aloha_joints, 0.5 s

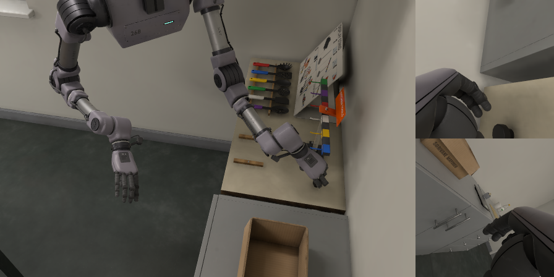R joints -30 15 125 155 42 -162, 368 -283 115, 33 -40 -85, 94 4 35, 96, tips 15 -12 123, 26 105 124, 5 106 125, -16 106 122, -40 102 103. L joints 29 -2 47 -38 -43 14, 635 334 64, -2 45 -89, -100 -4 0, 42, tips 15 -19 125, 23 -76 125, 5 -76 125, -11 -40 66, -27 -38 59. Torso joints 577. Base. Camera 1154 -419 1148, -60 35 -72, 51 86 -1
[0.501, -0.032, 0.827, -0.655, -0.753, 0.239, 0.44, 0.015, -0.019, 0.125, 0.023, -0.076, 0.125, 0.005, -0.076, 0.125, -0.011, -0.040, 0.066, -0.027, -0.038, 0.059, -0.522, 0.264, 2.183, 2.704, 0.735, -2.825, 1.00, 0.015, -0.012, 0.123, 0.026, 0.105, 0.124, 0.005, 0.106, 0.125, -0.016, 0.106, 0.122, -0.040, 0.102, 0.103, 0.577, 0.000, 0.000, 0.000]

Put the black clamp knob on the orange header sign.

[0.519, -0.009, 0.724, -0.685, -0.675, 0.302, 0.44, 0.015, -0.018, 0.125, 0.023, -0.076, 0.125, 0.005, -0.075, 0.125, -0.012, -0.041, 0.065, -0.027, -0.038, 0.059, -0.523, 0.263, 2.183, 2.704, 0.735, -2.825, 1.00, 0.015, -0.012, 0.123, 0.026, 0.105, 0.124, 0.005, 0.106, 0.125, -0.016, 0.106, 0.122, -0.040, 0.102, 0.103, 0.577, 0.000, 0.000, 0.000]
